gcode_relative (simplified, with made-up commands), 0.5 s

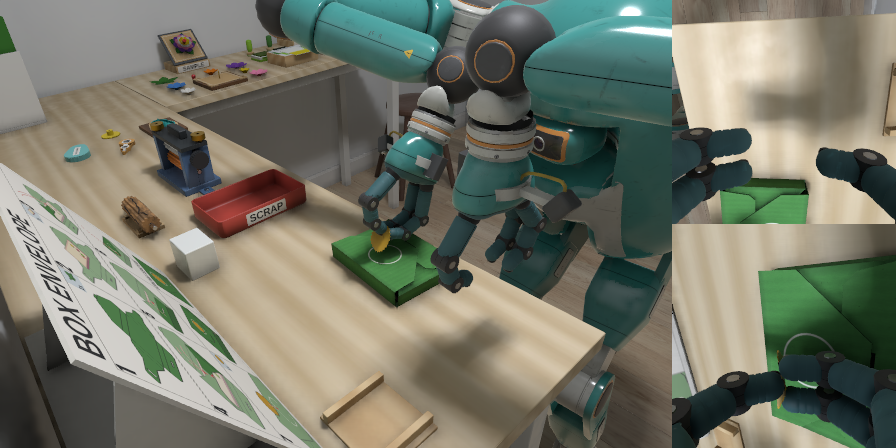R 449 -86 58, 53 -6 -84, -84 9 -54, 0, tips 0 -8 129, 12 5 130, -12 5 130. L 470 93 99, 1 -1 -100, 100 -10 1, 40, tips 0 29 130, 12 -28 131, -12 -28 131. Base. Camera 844 329 436, -52 -68 -53, -77 64 -7

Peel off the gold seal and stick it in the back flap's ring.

T1 G91 G1 X-1.9 Y0.1 Z-15.8 A0.0 B3.6 C0.0 S0.0
T2 G91 G1 X0.0 Y0.0 Z0.0 A0.0 B0.0 C0.0 S40.0
